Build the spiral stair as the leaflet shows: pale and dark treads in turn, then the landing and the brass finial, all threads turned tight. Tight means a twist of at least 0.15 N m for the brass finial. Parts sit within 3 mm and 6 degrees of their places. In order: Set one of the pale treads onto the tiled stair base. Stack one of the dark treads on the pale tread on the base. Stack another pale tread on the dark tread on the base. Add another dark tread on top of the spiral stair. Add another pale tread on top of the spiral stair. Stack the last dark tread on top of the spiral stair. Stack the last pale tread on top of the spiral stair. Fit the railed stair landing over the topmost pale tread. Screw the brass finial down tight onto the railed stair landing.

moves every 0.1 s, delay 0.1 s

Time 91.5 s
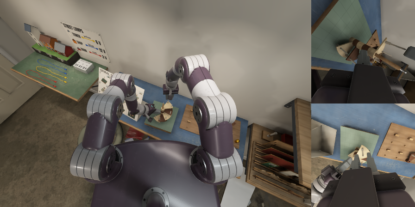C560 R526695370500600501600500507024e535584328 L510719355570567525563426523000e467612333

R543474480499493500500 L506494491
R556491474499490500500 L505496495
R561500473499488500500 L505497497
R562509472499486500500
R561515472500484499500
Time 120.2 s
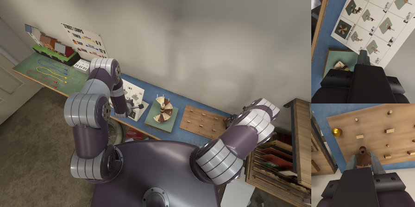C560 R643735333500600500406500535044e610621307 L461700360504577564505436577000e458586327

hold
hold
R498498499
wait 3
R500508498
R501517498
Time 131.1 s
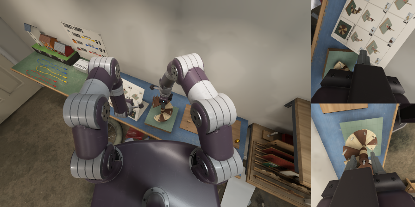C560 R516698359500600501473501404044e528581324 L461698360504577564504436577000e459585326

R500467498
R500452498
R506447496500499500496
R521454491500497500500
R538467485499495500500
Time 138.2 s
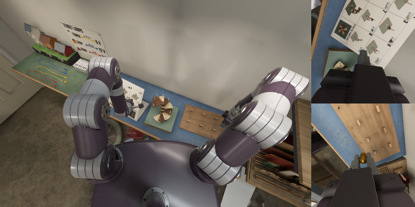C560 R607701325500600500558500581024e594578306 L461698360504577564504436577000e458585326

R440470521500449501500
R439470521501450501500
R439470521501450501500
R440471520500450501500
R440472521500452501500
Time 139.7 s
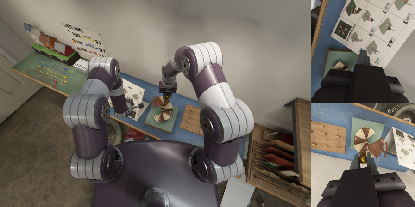C560 R518675358501600500400501496024e533563314 L462698360504577564504436577000e460585326

R494511501
R500508499
R501505499
R500502499
hold
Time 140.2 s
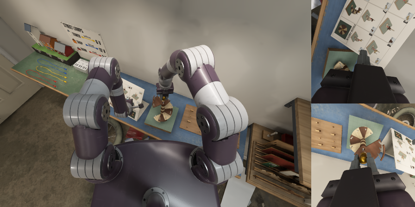C560 R515680359501600501400501492024e530568317 L461698360504577564504436577000e459585326

hold
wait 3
R501499499
R502499499
hold
hold
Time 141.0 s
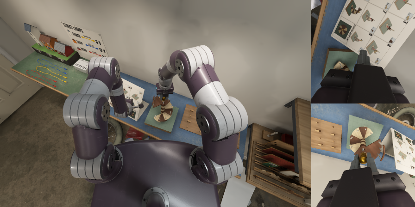C560 R515681359501600501400501492024e530568317 L462698360504577564504436577000e459585326

hold
R501505499
R502511499
R501514499
R501512499
R500508499
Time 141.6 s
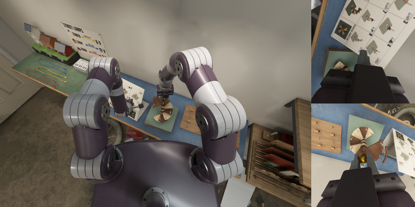C560 R516685359501600501400501492024e529571318 L462698360504577564504436577000e459585326

R500505498
R500502499
R501501499
hold
hold
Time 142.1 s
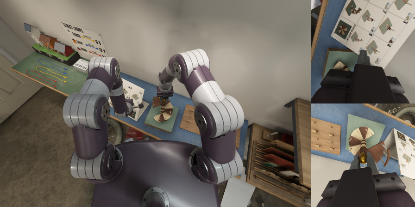C560 R516688359501600501400501492024e529573319 L462698360504577564504436577000e459585326

hold
R500499499
R499501499
R499503499
R500504499
R500503499
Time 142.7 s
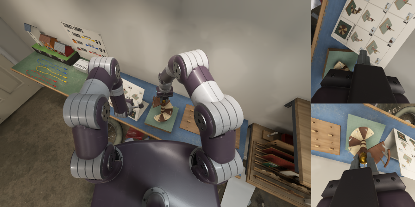C560 R515689359501600501400501492024e529574320 L462698360504577564504436577000e459585326

R501504499
R501504499
R501502499
R500501499500500500500
hold
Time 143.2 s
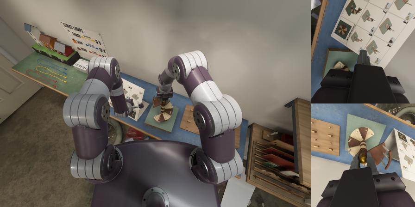C560 R515691359501600501400501492024e529575321 L462698360504577564504436577000e459585326

R501499500
hold
hold
R500500499500524500500
R500500499500549500500
R500500499500561500500
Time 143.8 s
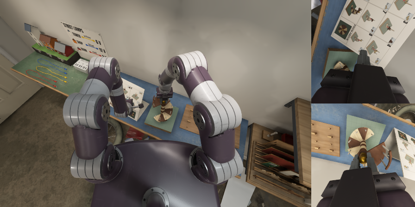C560 R515691359501600500400501504024e529576321 L462698360504577564504436577000e459585326

R500500499501563500500
R500500499501562500500
R500500499500562500500
R500500499500562500500
R500500499500562500500
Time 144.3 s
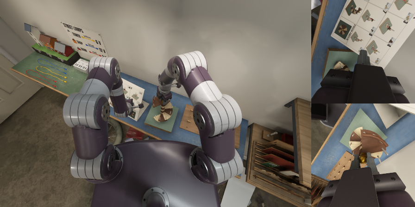C560 R515691359501600500459500591024e528576321 L462698360504577564504436577000e459585326

R500500499500562500500
R500500499501562500500
R500500499501562500500
R500500499500562500500
R500500499500562500500
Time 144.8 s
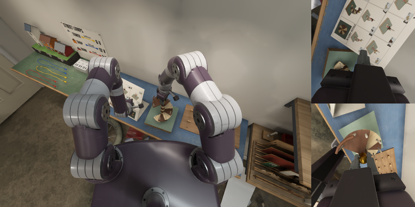C560 R515691359500600500564500577024e528576321 L461698360504577564504436577000e459585326

R500500499501562500500
R500500499501562500500
R500500499500562500500
R500501499500562500500
R500501499500562500500
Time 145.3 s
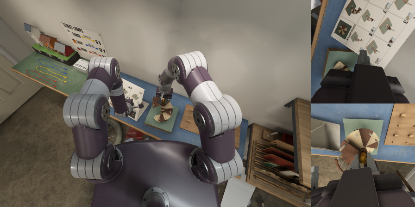C560 R515691359500600500597500476024e528576321 L461698360504577564504436577000e459585326

R500501499500562500500
R500501499500562500500
R500501499500561500500
R500501499500561500500
R500501499500562500500
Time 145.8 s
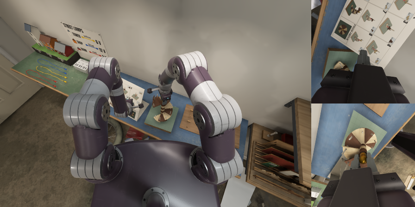C560 R515691359500600500532500405024e528576321 L461698360504577564504436577000e459585326

R500501499500562500500
R500501499500560500500
R500501499500554500510
R500501499500534500500
hold
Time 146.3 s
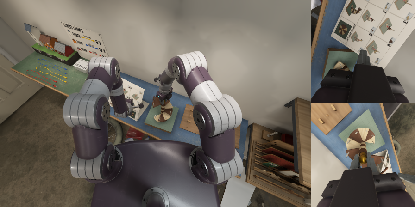C560 R515691359500600500424500435032e529576321 L462698360504577564504436577000e459585326

hold
R501499498500496500500
R501499498500475500500
R500499499500453500500
R500499500500441500500
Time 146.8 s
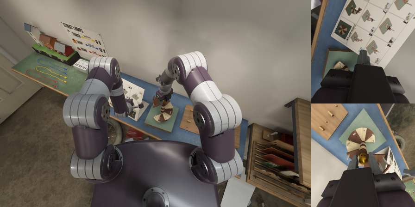C560 R515692359500600500426500433034e529576321 L462698360504577564504436577000e459585326

R500499500500439500500
R500499499500438500500
R500499498500438500500
R500499498500438500500
R500499499500439500500
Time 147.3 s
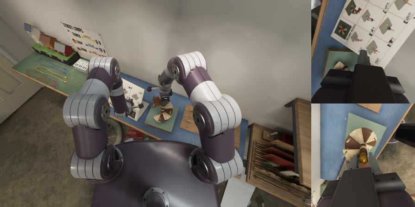C560 R515692359501600500525500403034e528576321 L462698360504577564504436577000e459585326

R501500499500439500500
R501500499500439500500
R501499499499439500500
R500499499499439500500
R500499498500439500500
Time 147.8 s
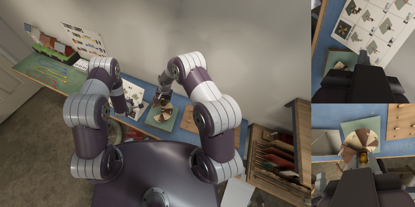C560 R515692359500600501595500468034e528576321 L462698360504577564504436577000e459585326

R500499498500439500500
R501499499500438500500
R501499499500439500500
R501499499500438500500
R500499499500438500500
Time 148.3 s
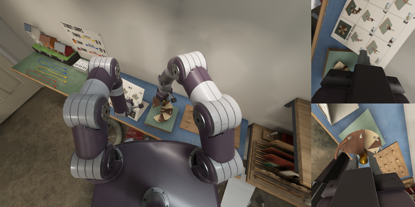C560 R515692359500600501563499578034e528576321 L462698360504577564504436577000e459585326

R500500499500439500500
R501500498500439500500
R501499499500439500500
R501499499500438500500
R501499499500438500500
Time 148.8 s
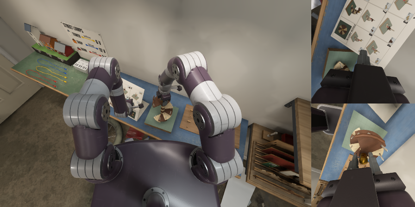C560 R515692359500600500458500591034e528576321 L462698360504577564504436577000e459585326

R501499499500439500500
R500499499500439500500
R500499499500443500466
R500499499500463500500
hold
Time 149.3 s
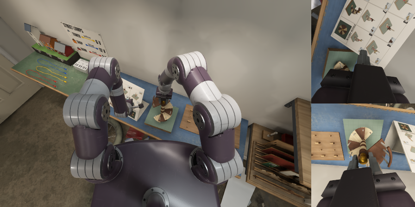C560 R515692359501600500400501505026e528576321 L462698360504577564504436577000e459585326

hold
hold
hold
R500499499500525500500
R500499499501549500500
R500499499501561500500
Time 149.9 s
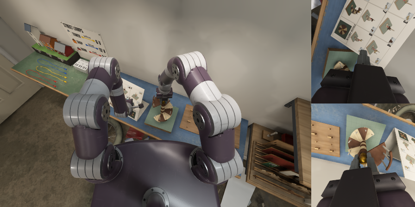C560 R515692359501600500400501505024e528576321 L461698360504577564504436577000e459585326

R500499499500562500500
R500499499500562500500
R500499499501562500500
R500499499501562500500
R500499499501561500500
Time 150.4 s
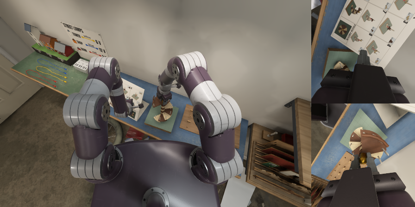C560 R515692359500600500460500592024e528576321 L462698360504577564504436577000e459585326

R500499499500561500500
R500499499501562500500
R500499499501563500500
R500499499500562500500
R499499499500562500500
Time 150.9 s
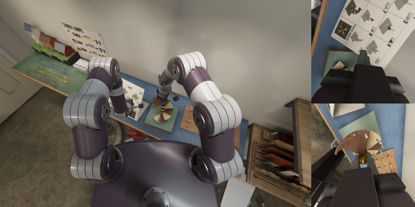C560 R515692359500600500565499576024e528576321 L461698360504577564504436577000e459585326

R499499499501562500500
R499499499501562500500
R499499499500562500500
R499499499500562500500
R499499499500561500500
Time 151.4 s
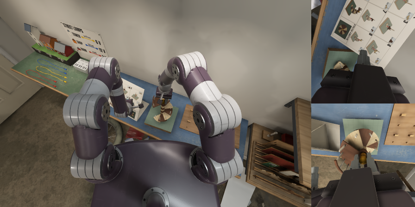C560 R515692359500600500597500475024e528577321 L461698360504577564504436577000e459585326

R499500499500561500500
R500500499500562500500
R500500499500562500500
R500500499500562500500
R500500499500562500500
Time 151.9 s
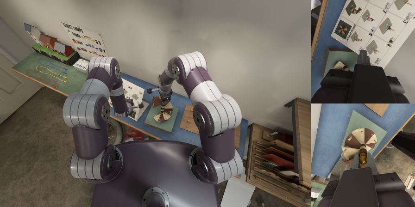C560 R515692359500600500521500402024e528577321 L461698360504577564504436577000e459585326

R500500499500562500500
R500500499500560500500
R500500499500553499510
R500500499500533499500
hold
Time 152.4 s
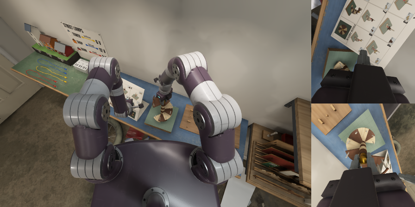C560 R515692359500600500424500435026e528577321 L462698360504577564504436577000e459585326

R500499499
R500499499500495500500
R501499499500475500500
R501499499500453500500
R500499499500441501500
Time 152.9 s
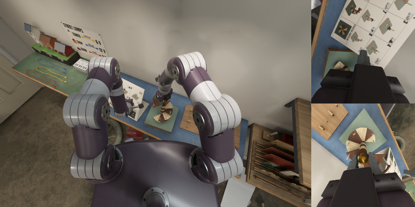C560 R515692359501600500426501433034e528577321 L462698360504577564504436577000e459585326

R500499499500439501500
R500499499500438500500
R500499499500439500500
R500499498500439500500
R501499498500439500500
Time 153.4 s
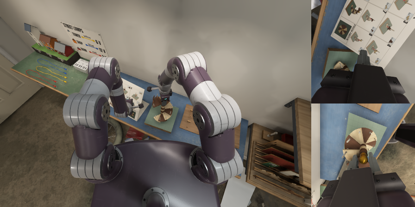C560 R515692359500600501525500403034e528577321 L462698360504577564504436577000e459585326

R501499499500438500500
R500499499500438500500
R500499499500439500500
R500499498499439500500
R501499498499439500500
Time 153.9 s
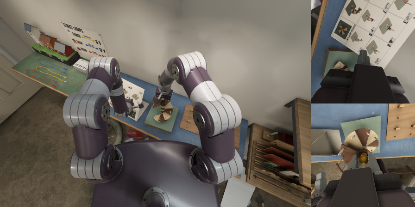C560 R515692359500600501598500479034e528576321 L462698360504577564504436577000e459585326

R501500499500439500500
R501500499500439500500
R500499499500439500500
R500499499500439500500
R501499499500438500500
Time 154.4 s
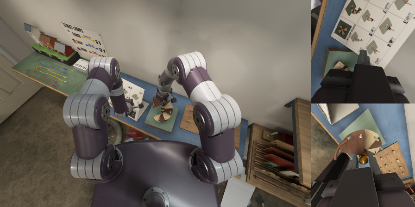C560 R515692359500600500563500578034e528577321 L462698360504577564504436577000e459585326

R501499498500438500500
R501499499500438500500
R500499499500439500500
R500499499500439500500
R501499499500439500500
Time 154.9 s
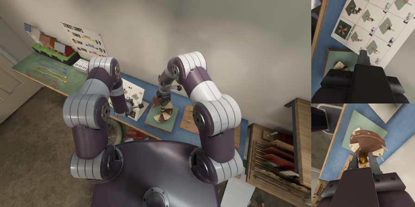C560 R515692359500600500458500591034e528577321 L462698360504577564504436577000e459585326

R501499499500438500500
R501499499500439501500
R500499499500443501466
R501499499500463500500
R500499499501486500500
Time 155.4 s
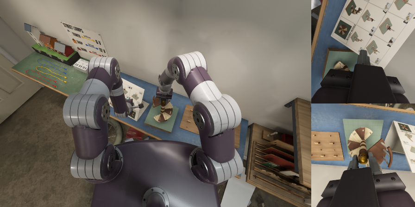C560 R515692359500600500400500505024e528577321 L462698360504577564504436577000e459585326

hold
hold
R500499499500500500500
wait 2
R500499499500525500500
R500500499500550500500
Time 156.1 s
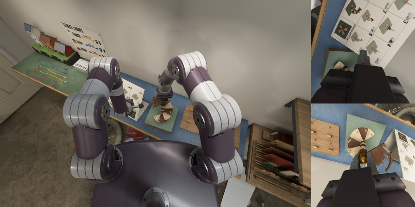C560 R515692359500600501400500492024e528577321 L461698360504577564504436577000e459585326

R500500499500561500500
R500500499500561500500
R500500499500561500500
R500500498500562500500
R500500498500562500500
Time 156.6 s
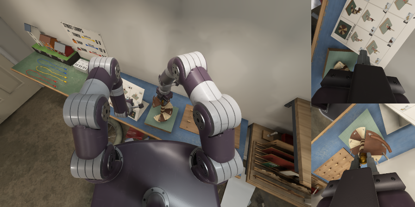C560 R515692359500600500432500573024e528577321 L462698360504577564504436577000e459585326

R500500498500562500500
R500500498500562500500
R500500499500562500500
R499500499500562500500
R499500499500562500500
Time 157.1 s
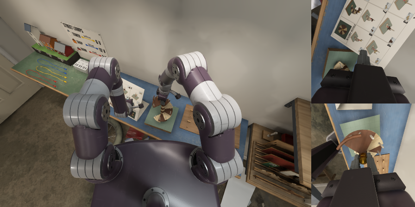C560 R515692359500600500546500589024e528577321 L461698360504577564504436577000e459585326

R499500499500562500500
R499500499500562500500
R499500499500562500500
R499500499500562500500
R499500499500562500500
